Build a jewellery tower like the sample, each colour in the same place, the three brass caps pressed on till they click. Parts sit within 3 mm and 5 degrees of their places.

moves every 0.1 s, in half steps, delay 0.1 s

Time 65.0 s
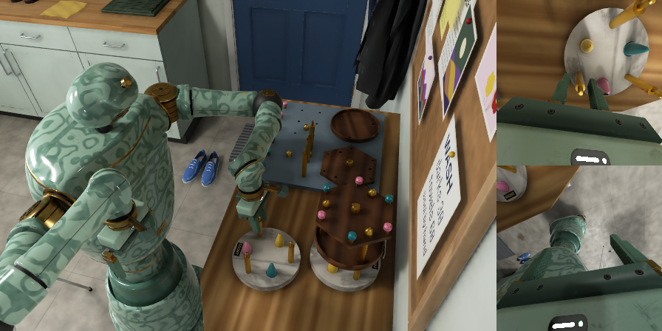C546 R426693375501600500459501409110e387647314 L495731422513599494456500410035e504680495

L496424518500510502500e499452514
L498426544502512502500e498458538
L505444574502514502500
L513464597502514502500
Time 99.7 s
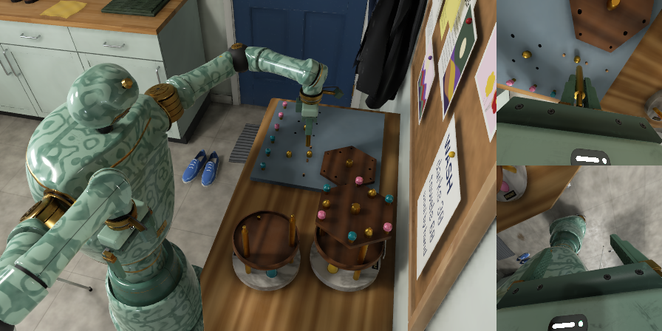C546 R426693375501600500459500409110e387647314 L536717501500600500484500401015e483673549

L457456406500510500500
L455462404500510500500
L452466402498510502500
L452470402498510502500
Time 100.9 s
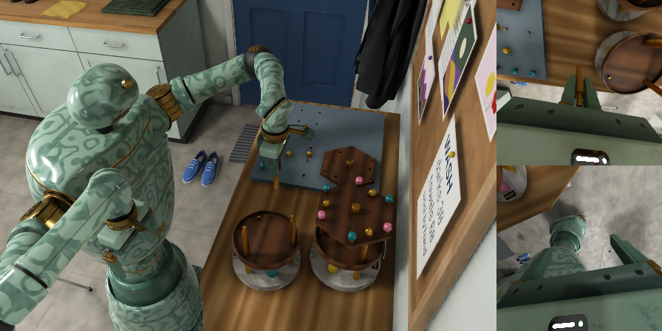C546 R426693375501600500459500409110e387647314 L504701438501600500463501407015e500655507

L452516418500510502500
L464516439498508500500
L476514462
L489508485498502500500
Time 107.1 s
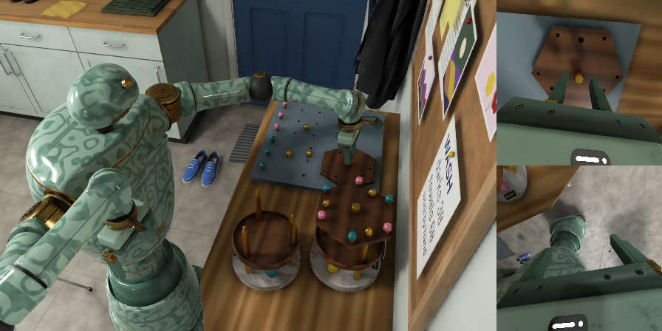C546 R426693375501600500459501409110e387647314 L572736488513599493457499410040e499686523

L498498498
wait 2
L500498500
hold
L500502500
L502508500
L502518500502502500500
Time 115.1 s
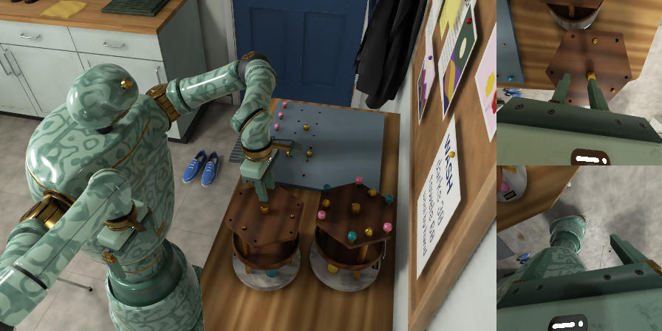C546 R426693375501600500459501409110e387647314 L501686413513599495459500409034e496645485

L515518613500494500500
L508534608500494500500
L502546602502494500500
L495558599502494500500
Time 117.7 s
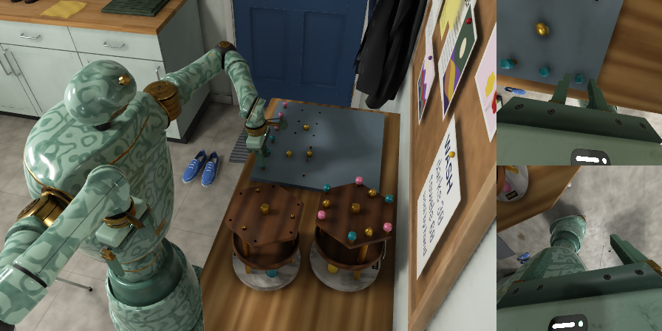C546 R426690375501600500459501409110e388647314 L499738490513599496473500404034e469677561

R500472502e500480502 L500500500e500474496
R498468502e500476502 Le502474496
R498464500e498474502 Le502472496
R500460500e496470502 Le502472496
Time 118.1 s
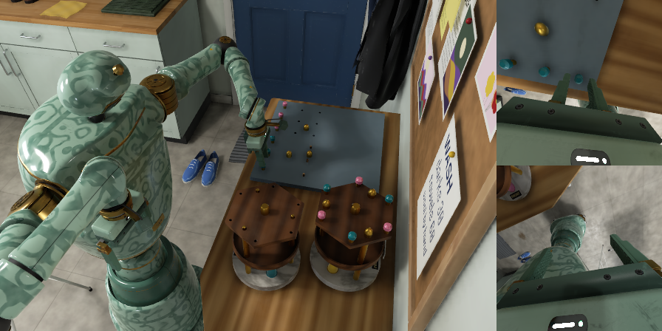C546 R426683375501600500459501409110e388642315 L499738490513599496473500404034e470671560

R500460500e498470502 Le502474496
R500458500e498466502 Le501472494
R500456500e496462502 Le503466494
R498454500e494460505 Le505466491
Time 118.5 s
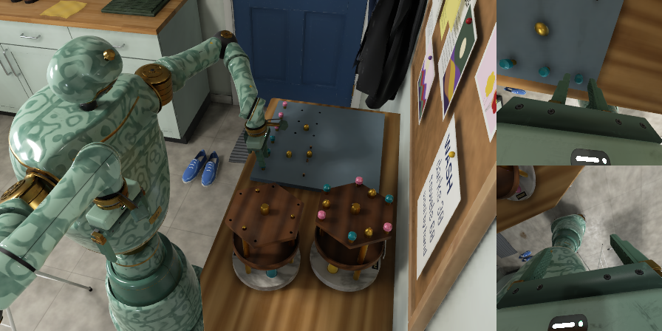C546 R426674375501600500459501409110e387634315 L499738490513599496473500404034e470665559

R498456500e494464505 Le503472494
R500464500e496468502 Le503476494
R502466500e498468502 Le503474492
R500460500e496464502 Le503472492
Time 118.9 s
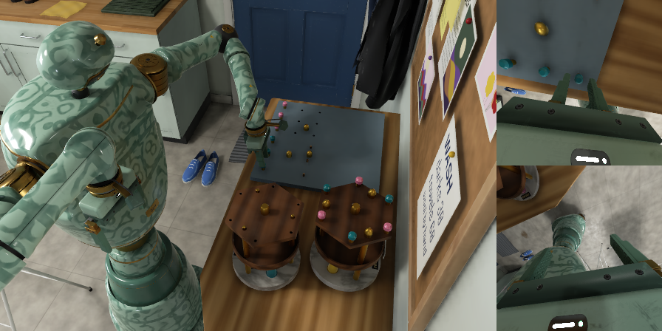C546 R426666375501600500459501409110e387627316 L499738490513599496473500404034e471659557

R498460500e496464502 Le505472491
R498462500e496464502 Le503474492
R500462500e496464502 Le505472489
R500464500e498466502 Le505474489
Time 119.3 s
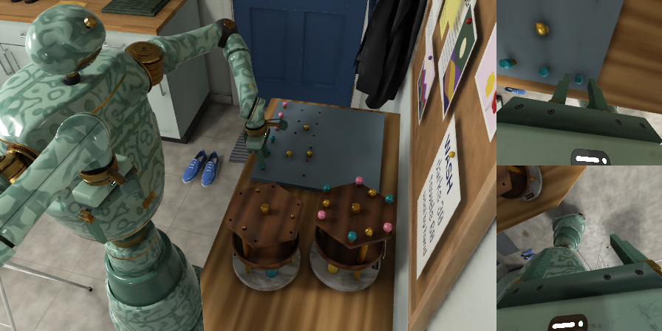C546 R426657375501600500459501409110e386619317 L499738490513599496473500404034e472653555

R500468500e498468502 Le505474489
R500472500e498470500 Le503476490
R500478500e498476500 Le503482492
R500482500e498482500 L498498500e501486494
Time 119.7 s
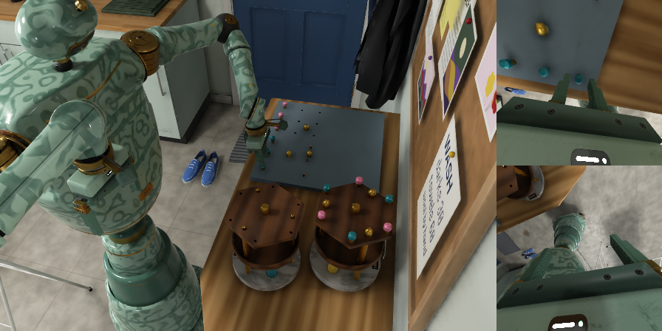C546 R426652375501600500459501409110e386614317 L499738490513599496473500404034e473649553

R500486500 L498498500e500492498
R500488500 Le500494498
hold
hold
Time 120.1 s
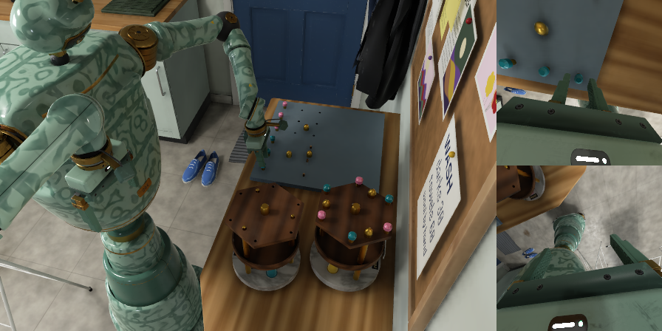C546 R426650375501600500459501409110e385611317 L499738490513599496473500404034e473647552

hold
L500502500
L498510500
L498518500
L498522500500498500500
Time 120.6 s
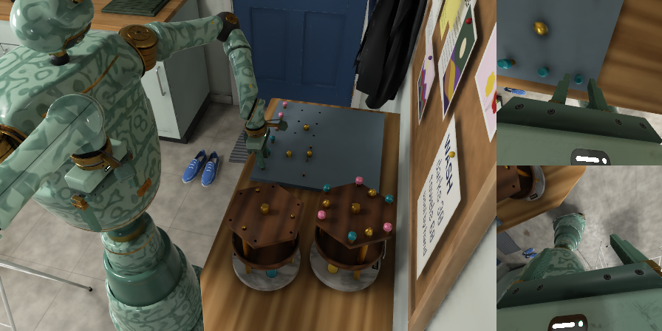C546 R426650375501600500459501409110e385611317 L499739490513599496473500404034e474648552

L498522500
L498518500
L500510500
L500504500
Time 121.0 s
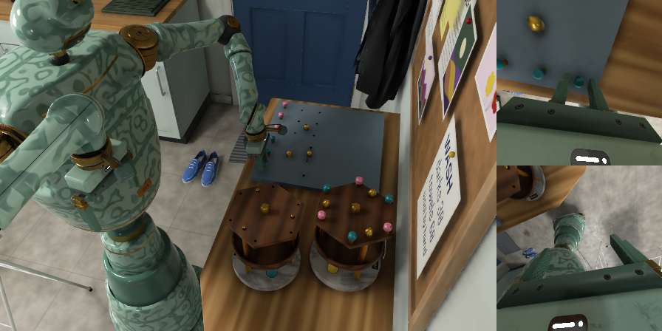C546 R426650375501600500459501409110e385611317 L499744490513599496473500404034e474650550

hold
L500498500500500500466
hold
hold
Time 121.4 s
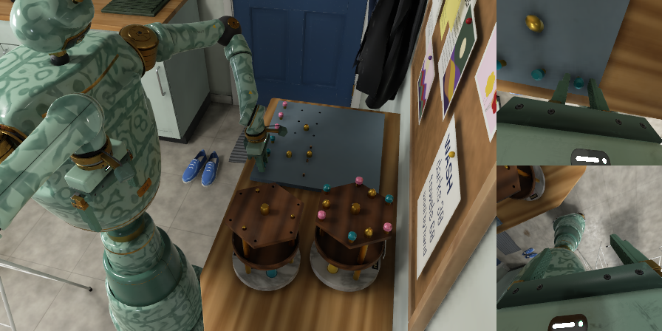C546 R426650375501600500459501409110e385611317 L499744490513599496473500404023e474650550

hold
L498496500
L498484500
L500472500
L503462490500504500500
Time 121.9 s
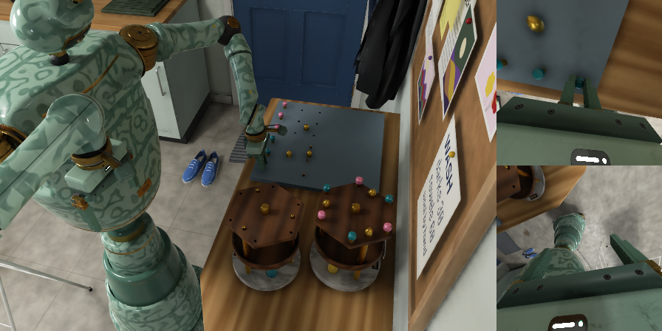C546 R426650375501600500459501409110e385611317 L499742490513599496474500404017e474649551

L508452475500506500500
L516438454500508500500
L520428436500512500500
L521422424500514500500
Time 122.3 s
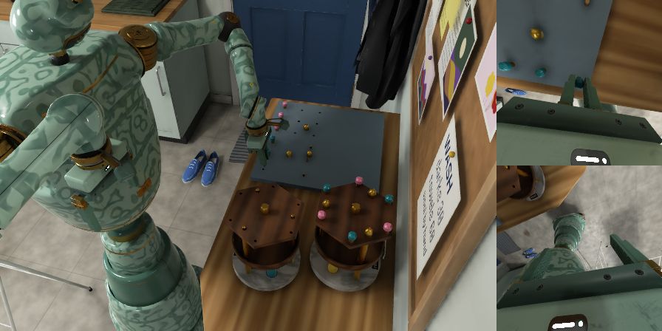C546 R426650375501600500459500409110e385611317 L501731483513599495469500405017e477646548

L522422419500512500500
L522422417500512500500e543468442
L522424417500514500500
L520426416500514500500
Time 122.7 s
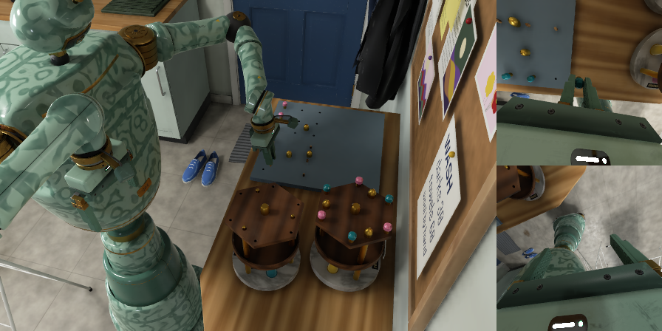C546 R426650375501600500459500409110e385611317 L505716469513599494461500408017e484642540

L520426414500512500500
L518428414500512500500
L518430414500514500500
L516430412498514500500
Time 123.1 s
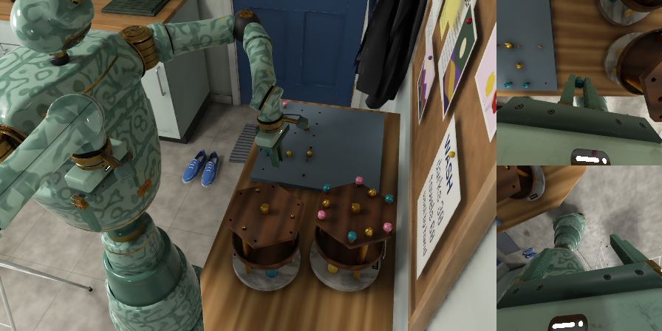C546 R426650375501600500459500409110e385611317 L510699449512599494451500413017e492633521

L512432412498512500500
L507436409500512500500
L505440403500514500500
L502456397500514500500
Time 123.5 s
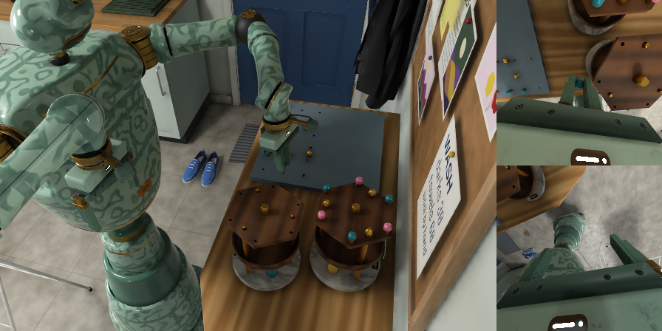C546 R426649375501600500459500409110e385611317 L513685430511599492443500418017e494626502

L500472394500512500500
L499492390498512498500
L502510391498512498500
L504526399498512498500
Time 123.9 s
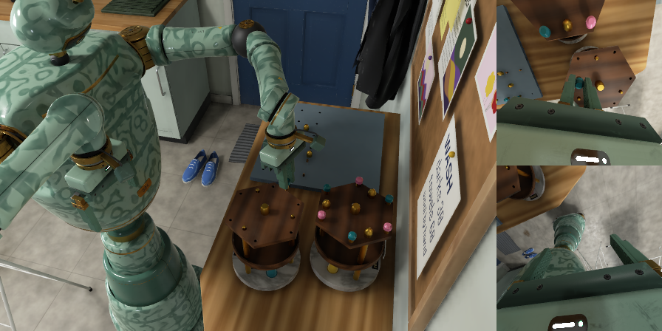C546 R426650375501600500459500409110e385611317 L513681407510599492436500424017e491626479

L504534411500512498500
L502534434500512498500
L502526460498508498500
L502514484
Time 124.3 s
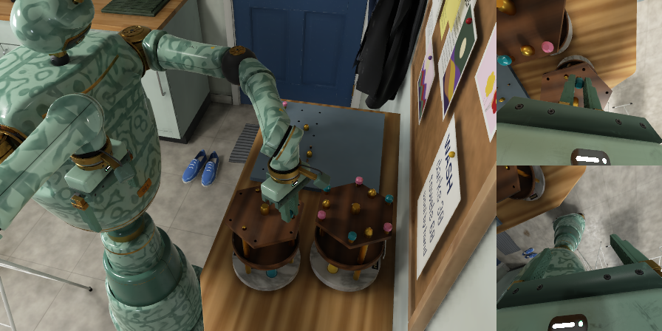C546 R426650375501600500459500409110e385611317 L514687390509599491429500429017e485632463

hold
L500502502500500500500
hold
L500500500
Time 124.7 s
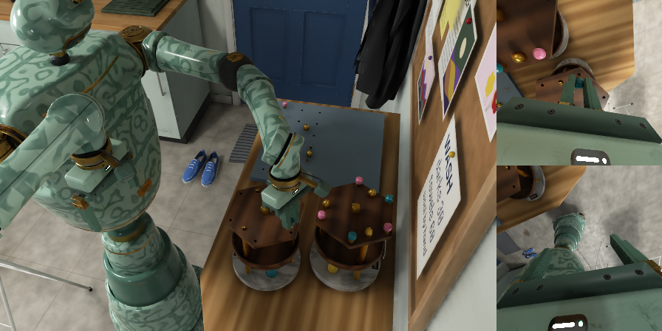C546 R426649375501600500459501409110e385611317 L514688389510599490429500430017e485633462

hold
L500500502
L502506500
L504510498
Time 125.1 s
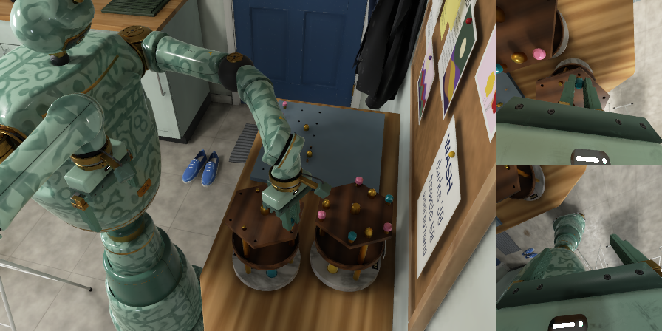C546 R426650375501600500459501409110e385611317 L514688389510599490429500430017e485633462

L502512498
L502512498500500498500
L500514500
L500512502
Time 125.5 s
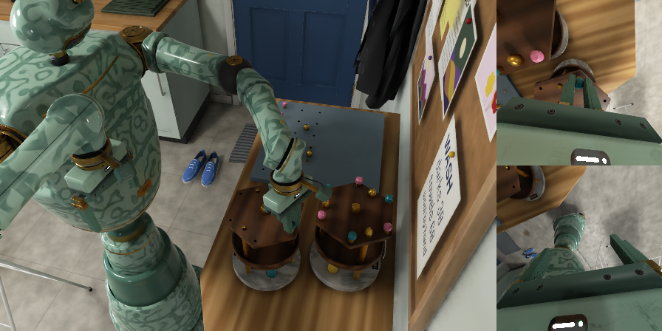C546 R426650375501600500459501409110e385611317 L515691388510599490429500430017e484635461

L500508502
hold
hold
L500500500500500500518
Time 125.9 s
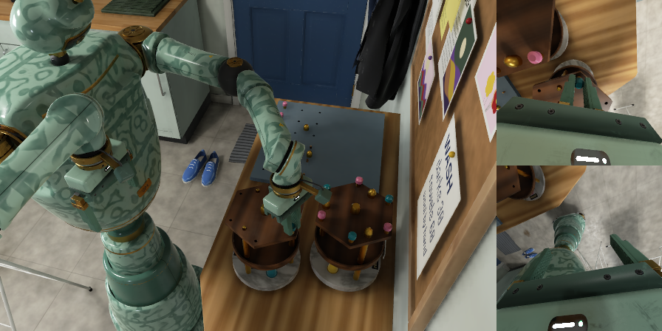C546 R426650375501600500459501409110e385611317 L515692388510599490429500430017e485635462

hold
hold
hold
L498496502
L498482504500498500500
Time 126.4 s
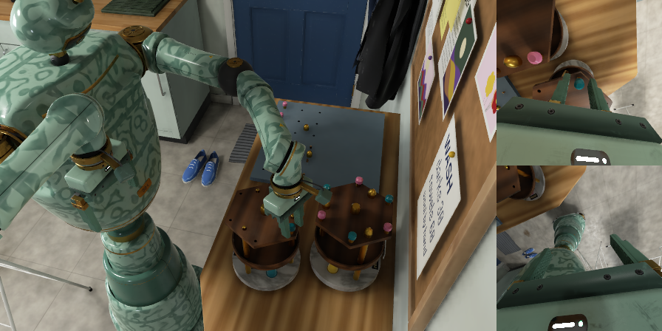C546 R426650375501600500459501409110e385611317 L515693388510599490429500430035e485635462

L499466510500494502500
L493462533500490502500
L490468563500490502500
L489484592502488502500
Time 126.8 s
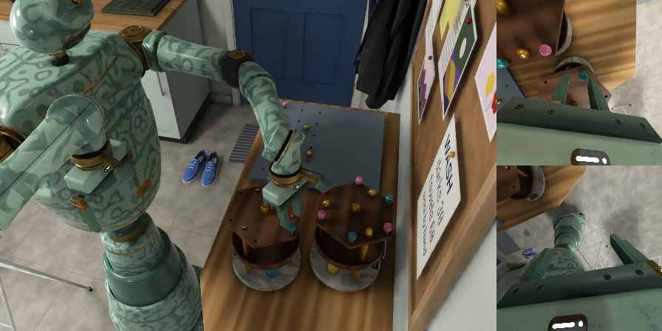C546 R426650375501600500459501409110e385611317 L514686395510599491433500426035e488631470

L488494608502486502500
L489506612502486504500
L489512612502488504500
L491518613502488504500e509496610
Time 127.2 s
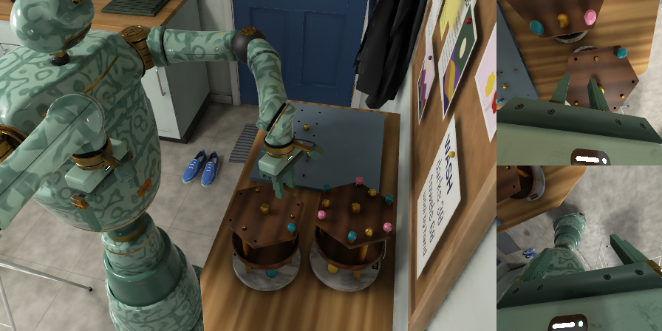C546 R426650375501600500459501409110e385611317 L511687417509599492440500420035e494629493

L493522613502488504500e500496608
L493528613502488504500e494508605
L495530611502486504500e488516602
L496534609502486504500e481518598
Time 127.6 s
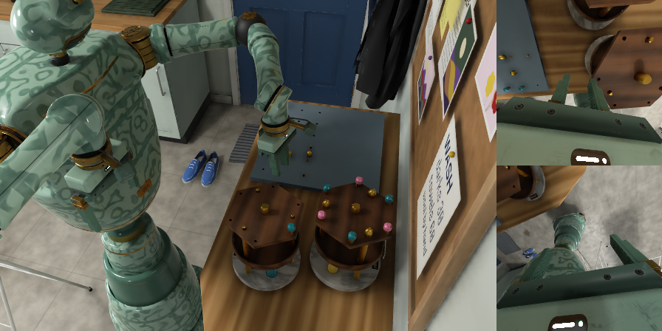C546 R426650375501600500459501409110e385611317 L510692440508599494448499415035e493630515

L498536607502488504500e475516595
L498540609502488504500
L498542607502488504500
L498542607502486502500
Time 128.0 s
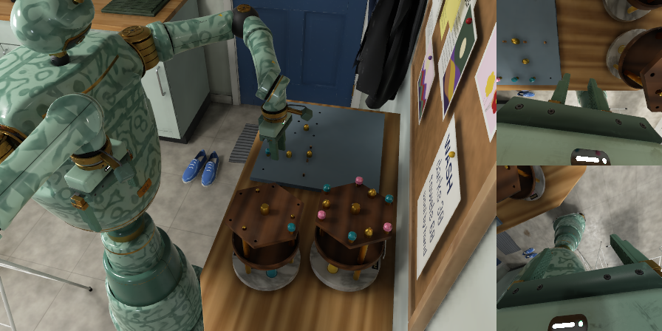C546 R426649375501600500459501409110e385611317 L510700463506600495456498410035e487634534

L498540605502486502500
L496540605502488504500
L498542605502488504500
L500544604502488502500
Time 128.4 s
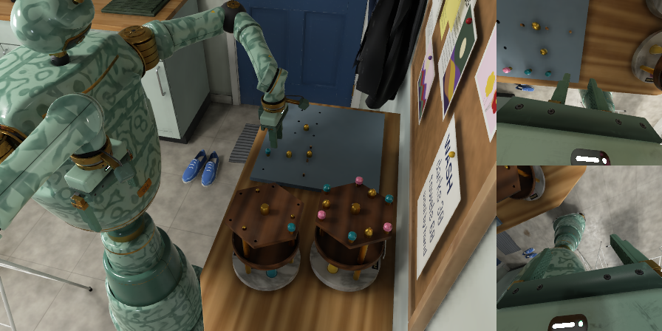C546 R426650375501600500459501409110e385611317 L510709485504600496464498407035e477638550

L502544602502488502500
L502544602502488502500
L504546602502486502500
L504548600500486502500
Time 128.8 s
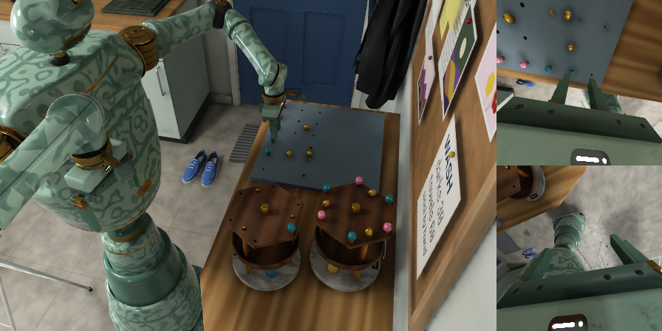C546 R426649375501600500459501409110e385611317 L510719506503600498473499404035e466639561

L504548600500488502500
L506550600502488502500
L507550598502488502500
L507550592502488502500
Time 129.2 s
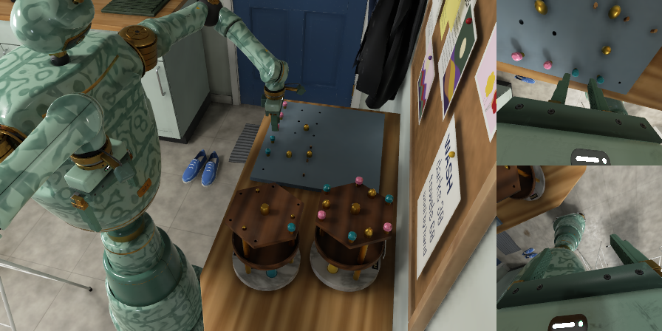C546 R426649375501600500459501409110e385611317 L512729527502600498482499402035e460640565

L506546582502488502500
L504536562502490502500
L502526538500492502500
L500512518
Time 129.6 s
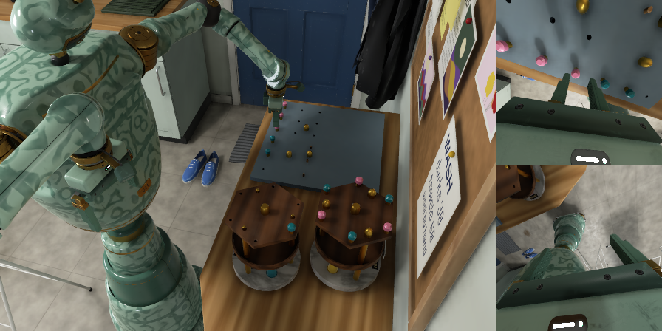C546 R426649375501600500459501409110e385611317 L513738540500600499489499401035e459641566

hold
L500498500
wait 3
L500500498
hold
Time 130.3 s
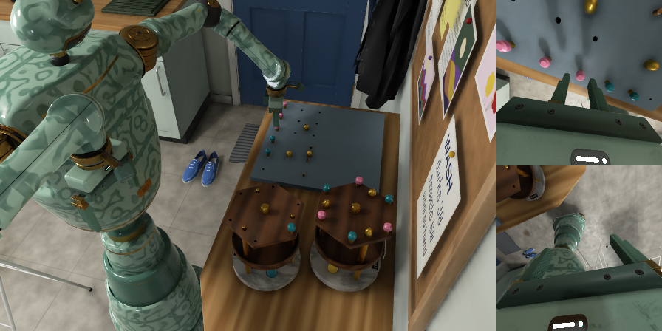C546 R426650375501600500459501409110e385611317 L513738541500600499490499401035e459641566

hold
hold
L500506498
L502512498
L502518498502498498500
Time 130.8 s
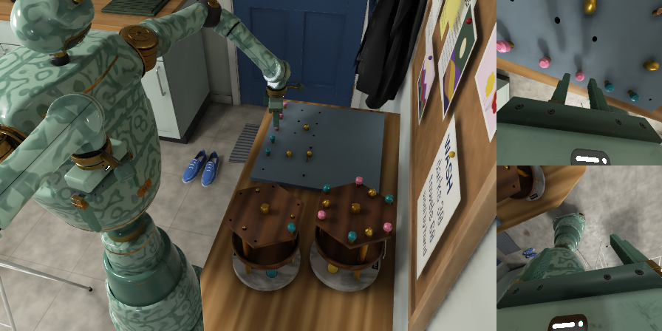C546 R426649375501600500459501409110e385611317 L513739541500600499490499401035e460642565

L500522500
L498524500
L500520500
hold
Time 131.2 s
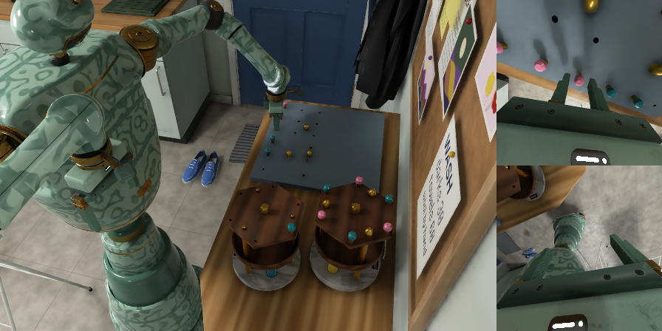C546 R426649375501600500459501409110e385611317 L513744541501600500491500400035e462643564

L500502500
hold
L498500500500500500466
hold
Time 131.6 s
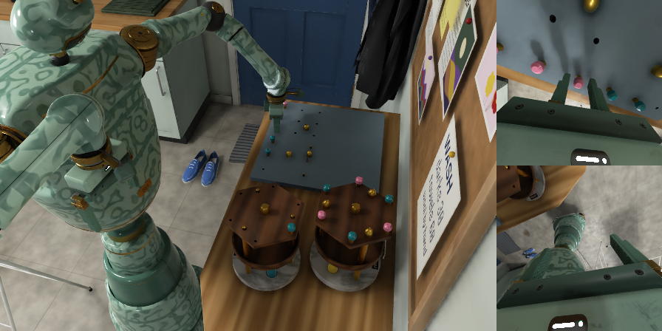C546 R426649375501600500459501409110e385611317 L513745540501600500491500400035e462644563

hold
L500498500
L500490500
L500478500
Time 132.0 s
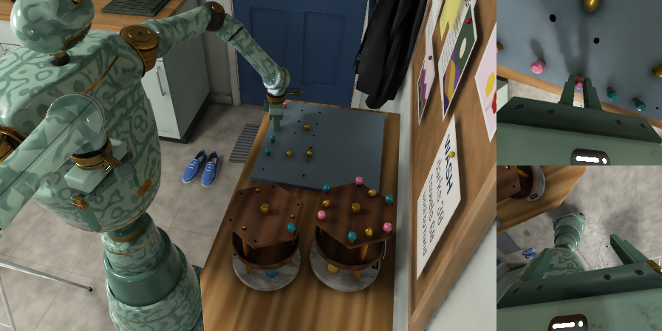C546 R426650375501600500459501409110e385611317 L513744541501600500491500400017e461643564

L499466494500502500500
L498462482500504500500
L496456460500506500500
L493448432500506500500
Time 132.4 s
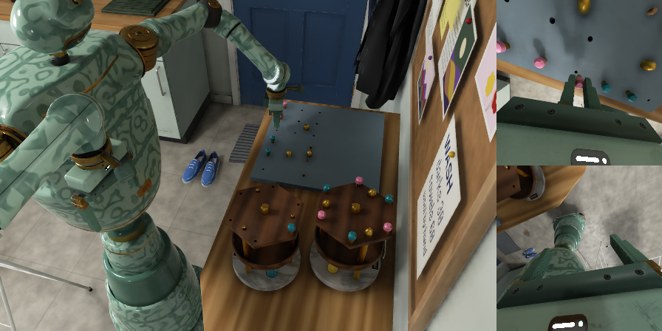C546 R426649375501600500459500409110e385611317 L513736537501600500488500401017e459641565

L494440412500508502500
L491442404500510502500e521490488
L490444400500510500500e530492479
L490444398500510500500e532494477
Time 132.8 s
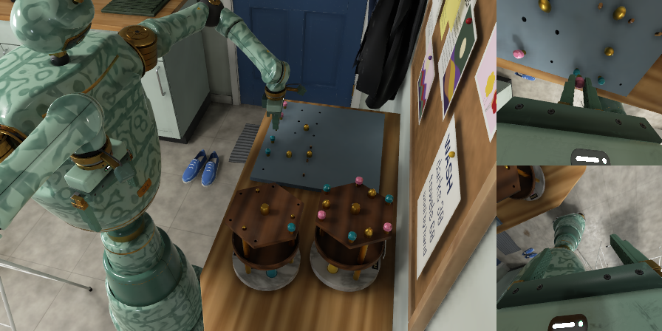C546 R426649375501600500459500409110e385611317 L511724517501600500482500402017e463639563

L488448399498510502500e541494468
L490450396498510502500e545496462
L490452396500510500500e548496455
L488454397500508500500e553490445
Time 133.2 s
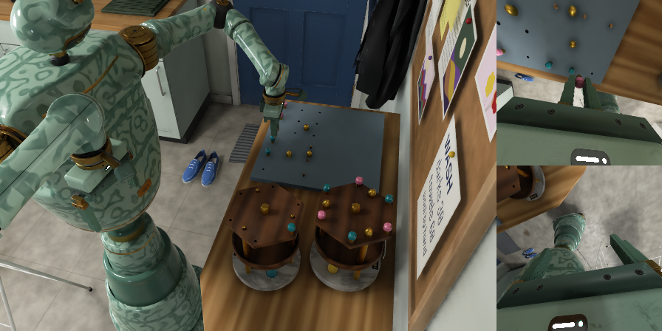C546 R426649375501600500459500409110e385611317 L509713496500600500475500403017e472638555

L488454397500508500500
L486454395498510500500
L486454395498510500500
L486454395498510500500
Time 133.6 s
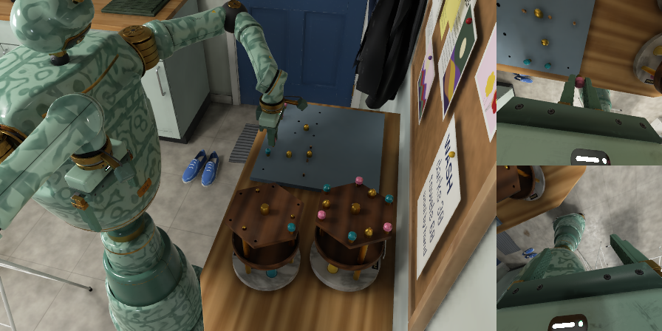C546 R426650375501600500459500409110e385611317 L506704474501600500468500405017e483635541

L484454395500510500500
L484452397500510500500
L484450397498510500500
L484452397498510500500
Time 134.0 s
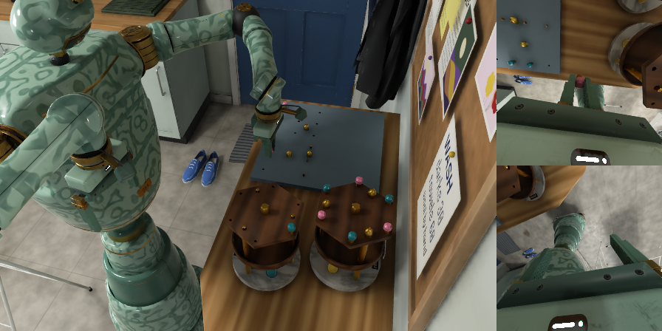C546 R426650375501600500459500409110e385611317 L503694452501600500461500408017e491630523

L484454397500510500500
L486454397500508500500
L484456395498508500500
L484462395498510500500
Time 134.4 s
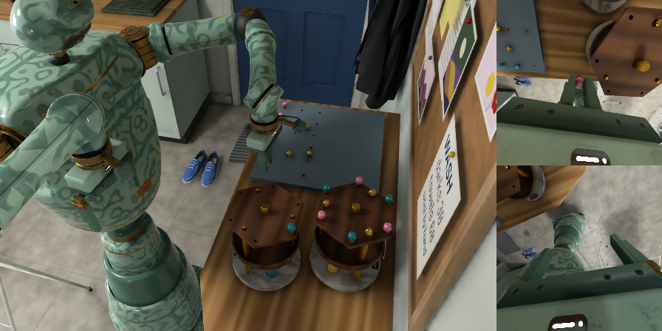C546 R426650375501600500459500409110e385611317 L500684430500600500456501410017e494624502

L484470393498510500500
L483480389498510500500
L483492389498510500500
L483506389500510500500
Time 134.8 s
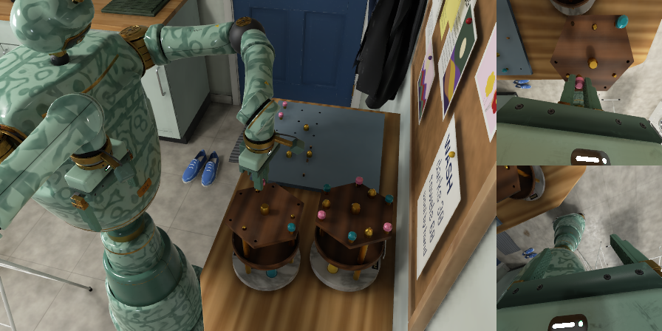C546 R426650375501600500459500409110e385611317 L497680410500600500450500413017e492621485

L484520395500510498500
L487532403498510498500
L488536421498508498500
L493532448498506498500
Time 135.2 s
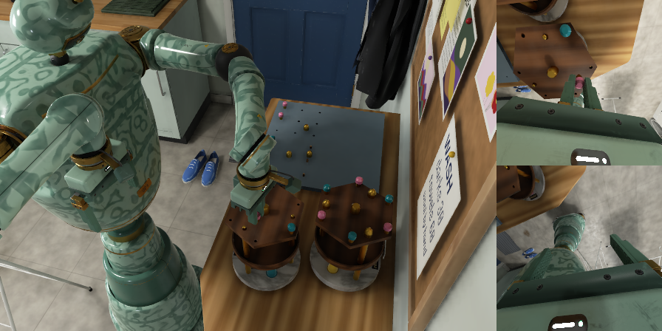C546 R426650375501600500459500409110e385611317 L493685386500600501443500418017e482628457

L498522474
L501512492
hold
hold
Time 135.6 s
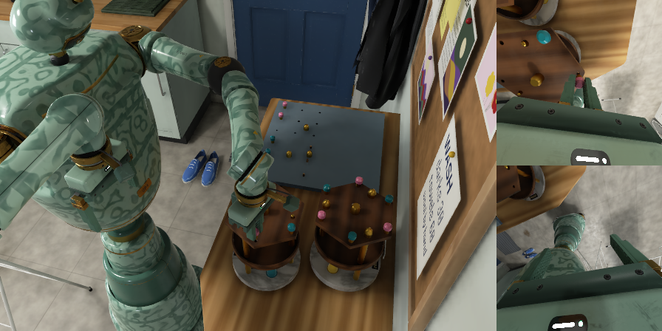C546 R426650375501600500459501409110e385611317 L493688383501600500442500418017e479630454

hold
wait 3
L498500504
hold
L500498502
